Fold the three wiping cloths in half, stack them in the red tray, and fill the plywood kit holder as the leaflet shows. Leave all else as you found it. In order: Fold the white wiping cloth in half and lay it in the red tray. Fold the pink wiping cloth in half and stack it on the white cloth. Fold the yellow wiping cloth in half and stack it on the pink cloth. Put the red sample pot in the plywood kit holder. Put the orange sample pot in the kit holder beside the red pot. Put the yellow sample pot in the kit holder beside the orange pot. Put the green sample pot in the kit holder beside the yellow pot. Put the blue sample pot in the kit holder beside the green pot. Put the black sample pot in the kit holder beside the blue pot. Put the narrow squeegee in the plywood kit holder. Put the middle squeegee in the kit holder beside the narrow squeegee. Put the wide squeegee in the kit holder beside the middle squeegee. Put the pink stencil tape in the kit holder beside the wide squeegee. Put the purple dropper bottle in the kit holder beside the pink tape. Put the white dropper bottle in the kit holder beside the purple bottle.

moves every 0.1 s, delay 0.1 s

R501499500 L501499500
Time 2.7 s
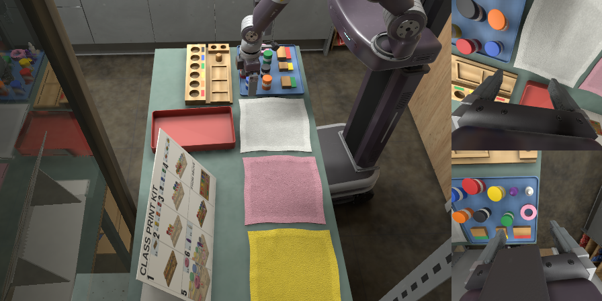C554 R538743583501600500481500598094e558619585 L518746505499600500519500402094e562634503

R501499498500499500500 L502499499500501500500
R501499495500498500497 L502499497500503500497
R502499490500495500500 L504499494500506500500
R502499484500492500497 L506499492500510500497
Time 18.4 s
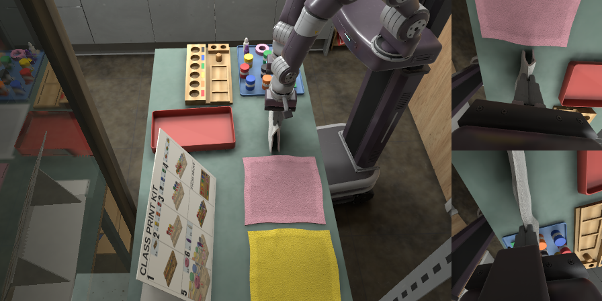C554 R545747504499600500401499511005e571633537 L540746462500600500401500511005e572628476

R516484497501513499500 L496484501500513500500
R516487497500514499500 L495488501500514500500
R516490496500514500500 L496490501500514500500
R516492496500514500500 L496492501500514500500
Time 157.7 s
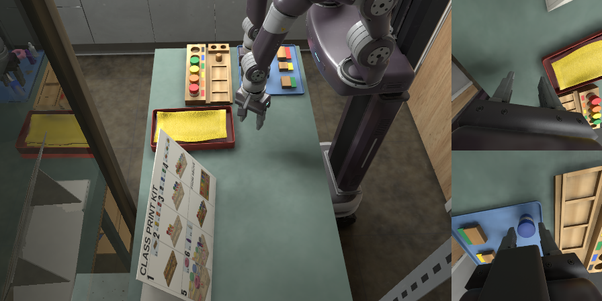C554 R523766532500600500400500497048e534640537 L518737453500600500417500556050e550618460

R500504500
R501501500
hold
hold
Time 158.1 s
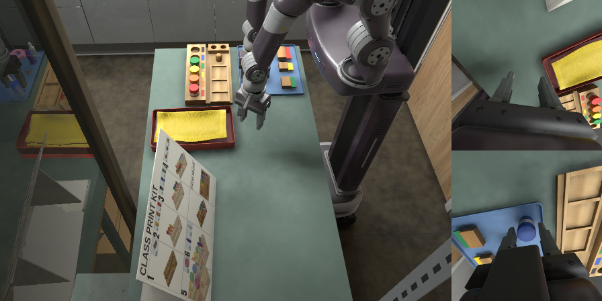C554 R523768532500600500400500497048e534641536 L518737453500600500417500556050e550618460

hold
R500499501500500500496
hold
R501500500500500500496
R501500500
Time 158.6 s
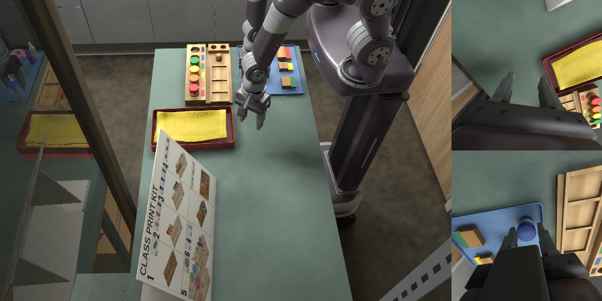C554 R523768532500600500400500497040e534641536 L518737453500600500417500556050e550618460

R501499500500500500496
hold
R501499501500500500496
hold
R501499501500500500496
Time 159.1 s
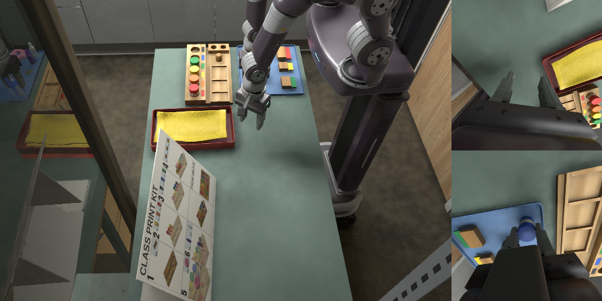C554 R523768532501600500400501497036e534641536 L518737453500600500417500556050e550618460

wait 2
R500496500
R500491500
R501482500
R501475501
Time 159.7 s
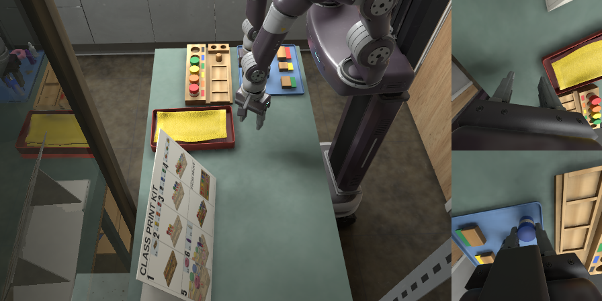C554 R523764532500600500400500497036e535638537 L518737453500600500417500556050e550618460

R497470504
R491468507
R483473512
R477481517
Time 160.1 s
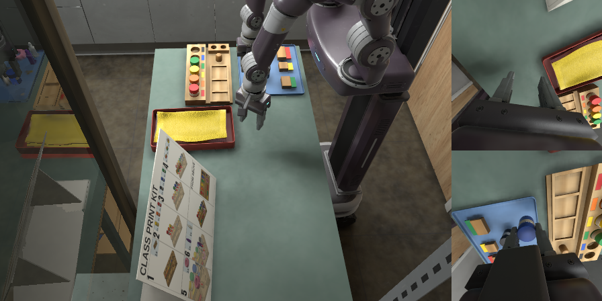C554 R519752535500600500400500497036e538628542 L518737453500600500417500556050e550618460

R473488520
R472492522
R472494524
R472495524
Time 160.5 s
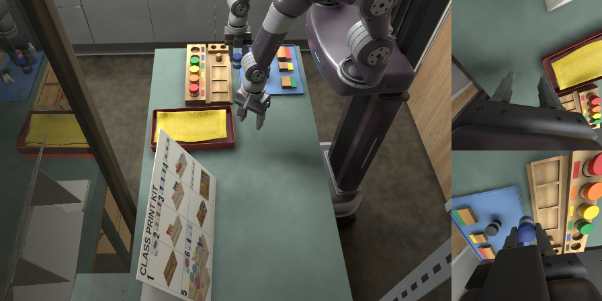C554 R507748544501600499400501497036e534626550 L518737453500600500417500556050e550618460

R472497524
R472498523
R471499522
R470500522
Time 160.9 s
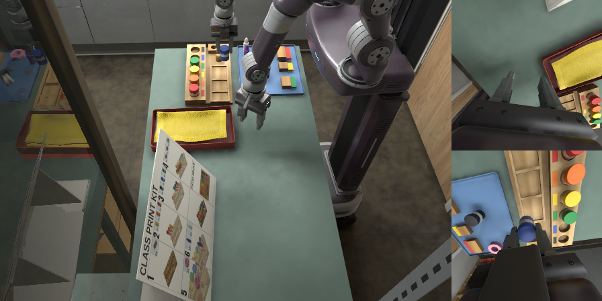C554 R495747554501600500400501497036e529629557 L518737453500600500417500556050e550618460

R471501522
R471502521
R470503520
R470505519500500501500
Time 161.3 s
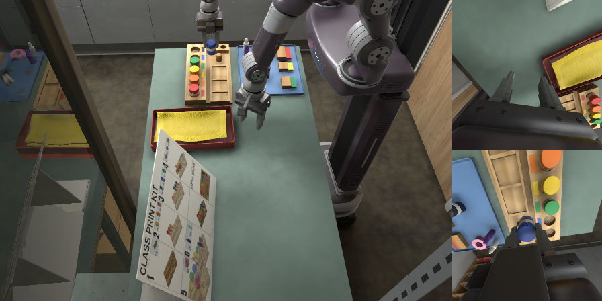C554 R483748563501600500400501497036e524635562 L518737453500600500417500556050e550618460

R470508515
R470511511
R477516507
R485520503
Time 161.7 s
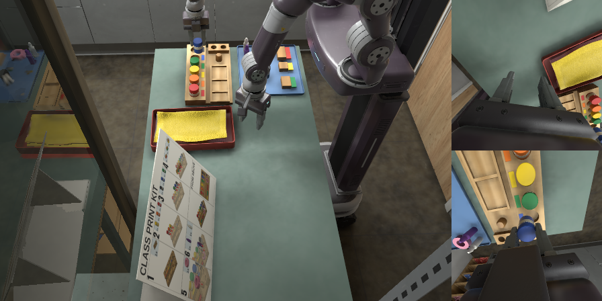C554 R471753568501600500400501497036e518645566 L518737453500600500417500556050e551618460

R494517500
R499511500
R502505499
hold
